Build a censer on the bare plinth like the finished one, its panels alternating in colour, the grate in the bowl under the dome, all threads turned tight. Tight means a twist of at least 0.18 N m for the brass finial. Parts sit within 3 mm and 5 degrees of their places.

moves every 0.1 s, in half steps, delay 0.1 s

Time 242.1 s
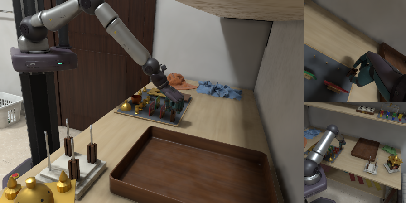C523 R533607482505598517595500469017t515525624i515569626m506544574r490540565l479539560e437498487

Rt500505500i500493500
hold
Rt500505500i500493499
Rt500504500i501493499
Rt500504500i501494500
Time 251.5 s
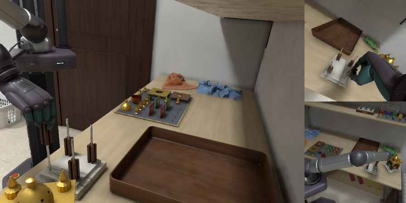C523 R436579374505598517595501468007t516531624i516560625m507545562r490543556l478542551e355495435

R498564502
R500564502
R498564502
R500562502
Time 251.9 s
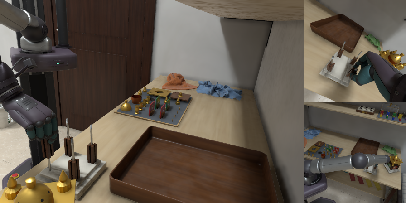C523 R436591374505598517595501468007t516531624i516560625m507545562r490543556l478542551e355502432

R498558502
R500546502
R498532502
R500516502
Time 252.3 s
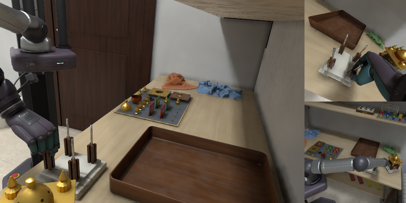C523 R436599374505598517595501468007t516531624i516560625m507545562r490543556l478542551e356506431

hold
hold
hold
Rt500512496i502489496
Rt500504499i501496499
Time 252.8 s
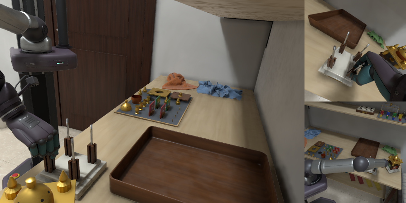C523 R436600374505598517595501468007t516531624i516560625m507545562r490543556l478542551e356508430

Rt500499500i500501500
Rt501497500i500503500
Rt500495500i499505500
Rt500496500
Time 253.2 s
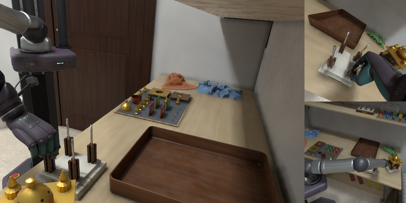C523 R436600374505598517595501468010t515528624i516562625m507545562r490543556l478542551e356508430

Rt500498500i500504500m500500502r500499502l500499501
Rm500497504r500497503l501497503
Ri500502500m500499506r500498506l500499504
Rm500500506r500499504l500499503
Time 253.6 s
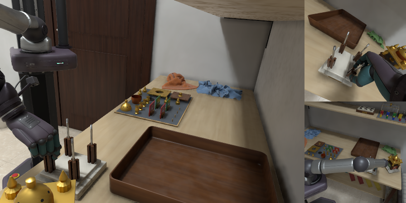C523 R436600374505598517595501468015t515526624i515567625m507545564r490542558l478541552e356508430

Rm500500506l500501504
Rm500500502r500500502l501499504
Rm500500502r500500502l501499504
Rm500500502r500500502
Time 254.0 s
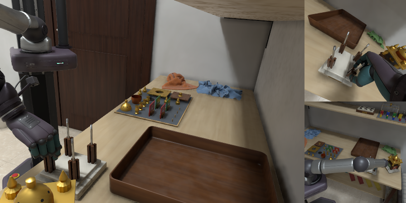C523 R436600374505598517595501468015t515526624i515568625m507544571r490541562l478540558e356508430

Rr500500502
R498488502m500500502r500500502
R498472502m500500502r500500502
R498444502
R498416502
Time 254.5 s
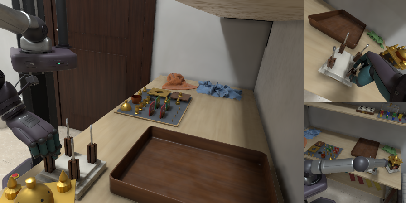C523 R436598374505598517595501468015t515526624i515568625m507543574r490540565l479539559e356505431

R500396502e493448519
R500388502
R498398502
R498416500
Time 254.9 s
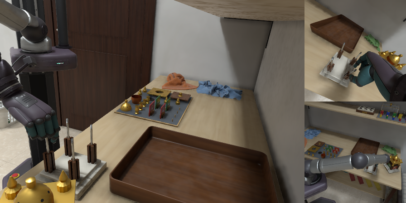C523 R436582374505599516595500468015t515526624i515568625m507543574r490540566l479539559e354496435

R500444502
R500470502
hold
hold
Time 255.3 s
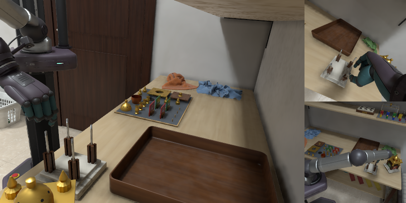C523 R436573374505599516595500468015t515526624i515568625m507543574r490540566l479539559e354493436

hold
R498498502i500501500
Rt500496501i500506501m499500504
Rt499484502i500518502m498505522
Rt500472501i503525501m497528543
Rt500469499i505527499m500552545
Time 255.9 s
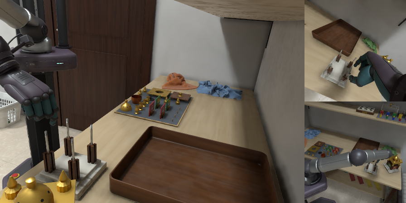C523 R436573374505598517595500468030t515517626i516580627m505544588r490540566l479539559e354493436

Rt500476497i504520497m501553528
Rt500487497i506512497m501537508
Rm501518500
hold
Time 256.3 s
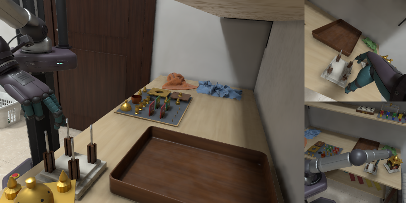C523 R436573374505598517595501468096t515489623i522604624m506601625r490540566l479539559e354493436

Ri501501500
hold
hold
hold
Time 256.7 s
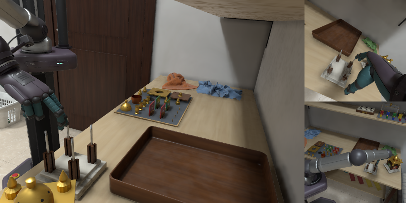C523 R436573374505598517595501468096t515488623i524606624m506606625r490540566l479539559e354493436

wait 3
R505482505t500502500i500499500m500499500
R512468510t500506501i500494501m500495500
R539472531496500501500t500509503i500494502m500497501
R566488553492500503500t500509501i500493501m500495500
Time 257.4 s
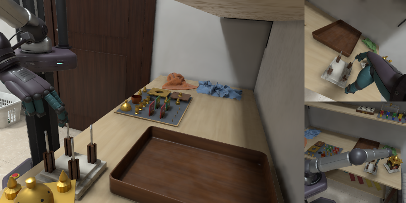C523 R437570375505598517595500468096t515491623i524602625m506603625r490540566l479539559e355492437

R591506574488500504500i500494500m500495500
R603516586486500504500t500509500i500491500m500490500
R609520595484500504500t500509500i500490500m500488500
R607522600484500504500t500509500i500489500m500488500
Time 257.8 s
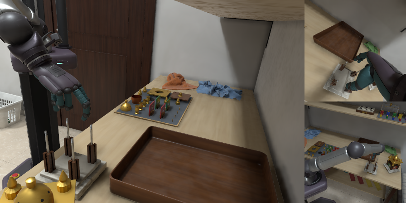C523 R454572388503600510595501468074t515503625i524591626m506593625r490540566l479539559e364484441

R606520604484500504500t500511500i500490500m500488500
R602522606484500504500t500501500i500501500m500499500
R599522609484500504500t500507500i500498500m500497500r500500499l500500499
R597522609484500504500t500507500i500490500m501490500r500500501l500500501
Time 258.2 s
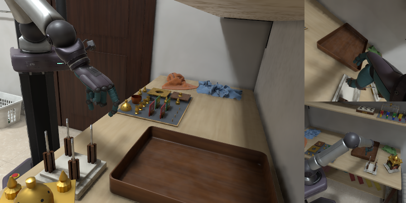C523 R469575402500600502595501468059t515510625i524585626m506585625r490540566l479539559e375479446

R593522612484500504500t500510500i500490500
R589522614484500504500t500510500i500488500m500488500r500500501l500500501
R586522619486500504500t500510500i500487500m500487500
R584520621488500504500t500511500i500488500m500489500
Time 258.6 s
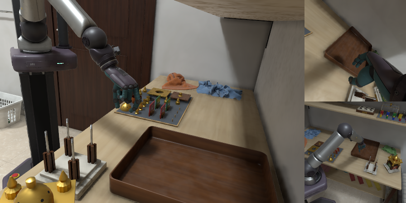C523 R485579420497600494595500468036t515521625i524573626m506572626r490540566l478539560e394473458

R580520622t500504500m500494500
R577520624494500501500t500505499m500497499
R571522625494500501500t500504499i500497499m500497499r500500499l500500499
R567522628t500508497i499495498m500495498r500500497l501500497
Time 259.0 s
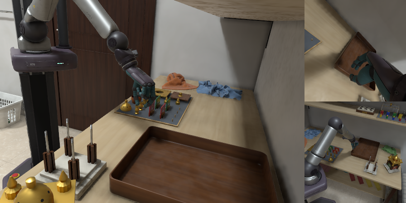C523 R498583440496599489595500468019t515529624i524563626m506563625r490540566l478539560e412471476

R565522630496500501500t500501500i500499500m500499500r500500499l501500500
R562522633496500501500i500502501m500501501r500500501
R558522633i500503501
R554520636496500501500
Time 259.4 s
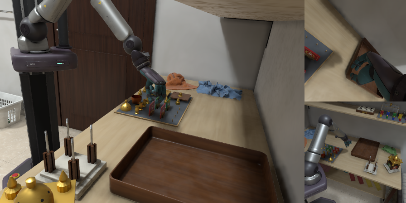C523 R509587461495599487595500468015t515531624i524562626m507561625r490540566l479539560e424474497

R550522636496500501500m500501500
R546522637496498501500
R538526624496498501500
R529532603496500501500
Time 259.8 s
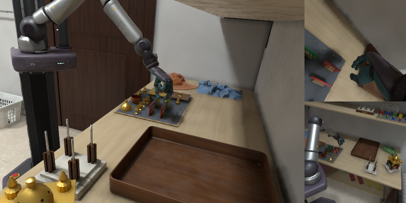C523 R518591483495599485595500468017t515531624i523562626m507562625r490540566l479539560e431479518

R518540568
R509544537
R502532514
hold
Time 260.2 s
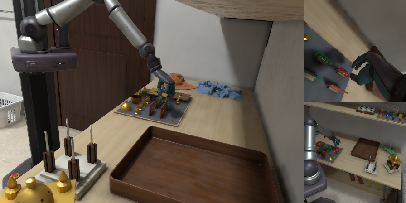C523 R521598495494599484595500468017t515531624i523562626m507563625r490540566l479539560e434486530

hold
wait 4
R496498499
hold
hold
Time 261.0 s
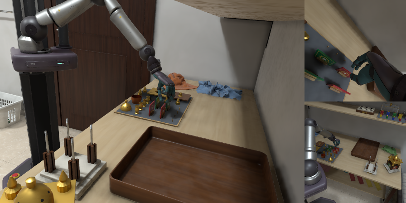C523 R521599495494599484595500468017t515531624i523562626m507563625r490540566l479539560e435488531

hold
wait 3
R496510501
R494520501
R494530501
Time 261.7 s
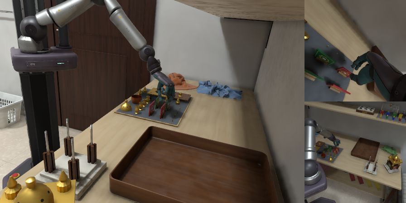C523 R521600494494599484595500468017t515531624i523562626m507563625r490540566l479539560e435488531

R496534501
R498532500
R498530500
R498520500
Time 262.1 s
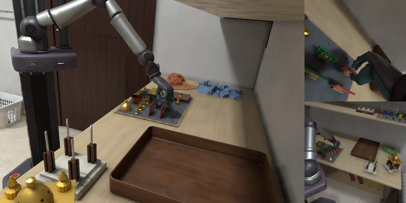C523 R520606494494599484595500468017t515531624i523562626m507563625r490540566l479539560e437492532

hold
hold
hold
Rt500505500i500494500m500495500
hold
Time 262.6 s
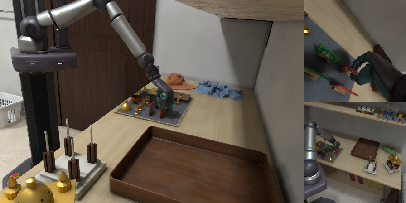C523 R521608494494599484595500468017t515531624i523562626m507563625r490540566l479539560e438494532

Ri500494500m500495500
Rt500504500i500494500m500495500
Rt500504500i500494500m500495500
Rt500504500m500494500
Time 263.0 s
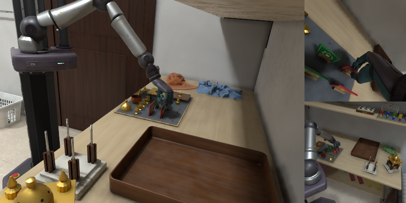C523 R520608494494599484595500468004t515536624i524555626m507556626r490540566l479539560e438494532

Rt500501500i500497499m500499500
Rt500505498i499496498m499498498r500500499l500500499
R498496500t501510496i499495497m499497497r500500497l500500497
R498482500t501511496
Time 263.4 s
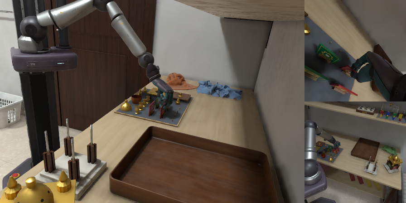C523 R521608494494599484595500468001t515537625i524553626m506553625r490540566l479539559e438494532

R498466500i499494498m500496498r500500497l501500497
R496456501r500500497l501501497
R496456501r500500497
R498468500r500500497l500500498
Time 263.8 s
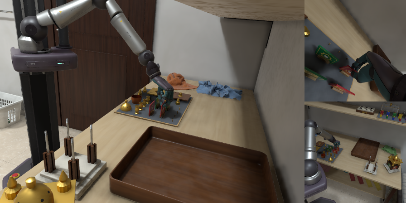C523 R520604494494599484595500468000t515538624i524553626m506553625r490540562l479539556e437491532

R498482500i498494498r500500497l500500498
hold
Rr500501497l500501498
hold
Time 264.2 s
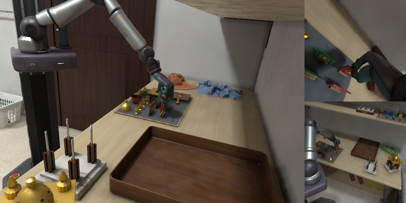C523 R521600494494599484595500468000t515538624i524552626m506554625r490540559l479540553e435488531

hold
R495478497
R490460489500504500500r499501499l500501499
R472448462498516500500
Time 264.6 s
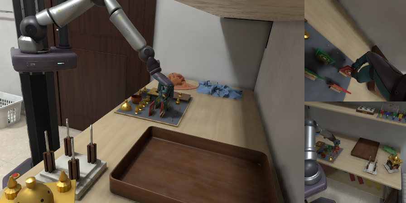C523 R520600494494599484595500468000t515538624i524552626m506554625r491541557l479540552e435488531

R452448434498530500500
R437450410498542498500
R431452397498548498500
R426452391498550498500
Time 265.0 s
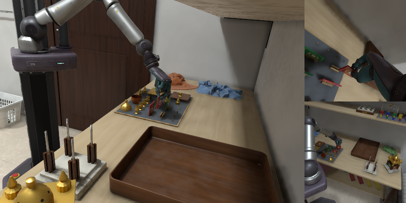C523 R513591483492598484588499453000t515538624i524552626m506554625r490542556l478541551e431482532

R425452390498550500500
R426454391498550500500
R426454391498550500500
R428454393498550498500
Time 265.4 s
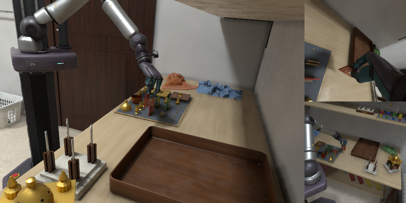C523 R501583465488598486571499430000t515538624i524552626m506554625r490542556l478541551e429479532

R426454391498550498500
R426454391498550498500
R426454391498550500500
R425452390498550500500
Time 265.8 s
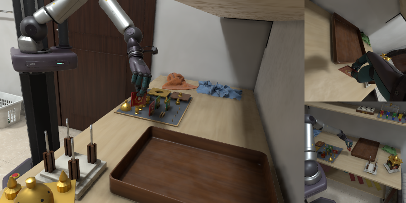C523 R490576447486598489548498412000t515538624i524552626m506554625r490542556l478541551e429478528

R423452388498550500500
R421452384496550501500
R421452384496550499500
R421452386498550498500
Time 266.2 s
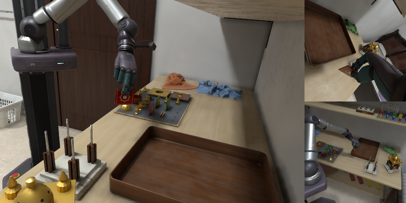C523 R477569429483598493522497402000t515538624i524552626m506554625r490542556l478541551e430478521

R421452386498550498500
R421452386498550500500
R421454388498550500500
R426456391498550500500
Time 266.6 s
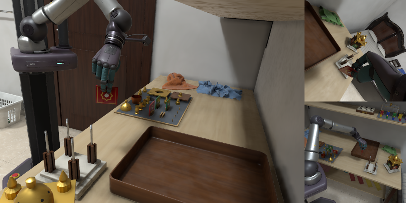C523 R465561410482598497493495400000t515538624i524552626m506554625r490542556l478541551e432481510

R431466399498548498500
R442492419498538498500
R457518440498528498500
R473544466
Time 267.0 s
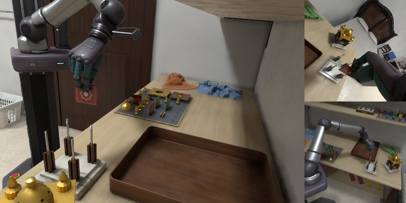C523 R454557394482598501468495405000t515538624i524552626m506554625r490542556l478541551e434486498

R485562482t502510497i498493497m500497499r500501499
R491572493
R496576499
R496576501
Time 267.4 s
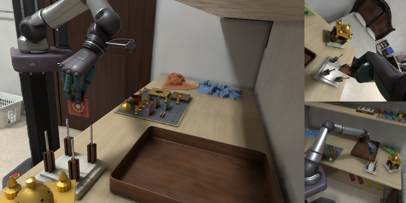C523 R452565391482598501464494407000t515538624i524551625m507554625r490542556l478541551e436490496

R496574503
R496570501
R496560501
R498542500
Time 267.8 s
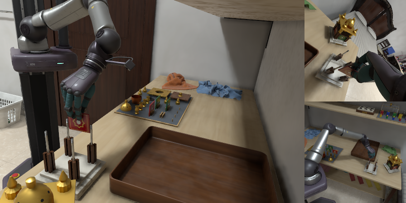C523 R452579391482598501464494407000t515538624i524552625m507554625r490543556l478541551e439497494

hold
hold
hold
hold
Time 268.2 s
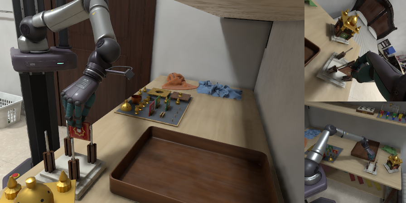C523 R452583391482598501464494407000t515538624i524552625m507554625r490543556l478541551e439499494

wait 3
R498498500500502502500t503510497i498494498m499495498
R500500502499508504500
R500502502497510507500
R500506502
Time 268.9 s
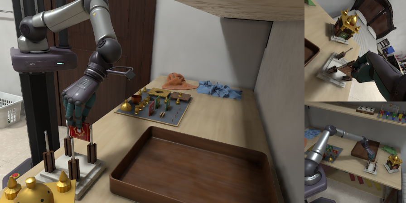C523 R452583391481598501462493408000t515538624i524552626m506554625r490543556l478541551e440500494

R498508500
R498510500
R496510499
R498512500
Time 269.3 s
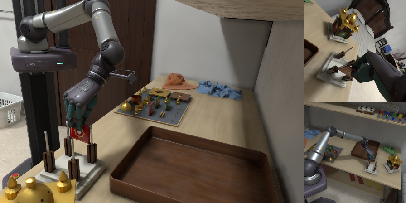C523 R453585391479598500460492409000t515538624i524552626m506553625r490543556l478541551e441502494

R496510501
hold
hold
hold
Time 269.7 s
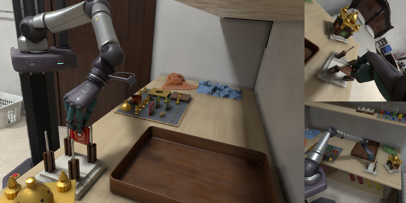C523 R452587391479598500460492409000t515538624i524552626m506553625r490543556l478541551e441504493

hold
R498508500
R498520500
R498536500
R498546500
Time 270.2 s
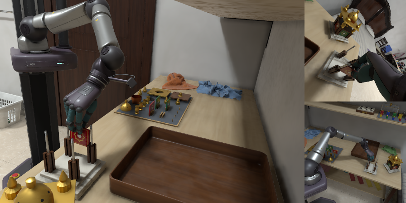C523 R452589391479598500460492409000t515538624i524552626m506554625r490543556l478541551e441504493

R498554502
R498554502
R498544502
R496532501
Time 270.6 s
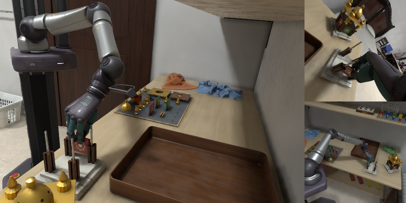C523 R453598391479598501460492409000t515538624i524552626m506553625r490543556l478541551e443511492

Rt501509497m500497498
R496508501t501510497
Rm500496498
Rt502509498i499494498m500497499
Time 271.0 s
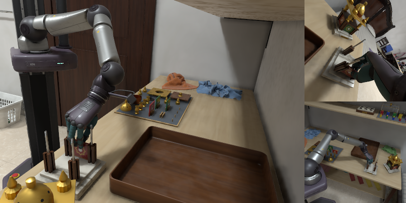C523 R453601391479598501460492409000t515538624i524552626m506554625r490543556l478541551e443512491

Rt502507498i499495498r500500501
Rt502508498
Rt501509497i498494498m499496498
Rt501510496i498493497r500501500
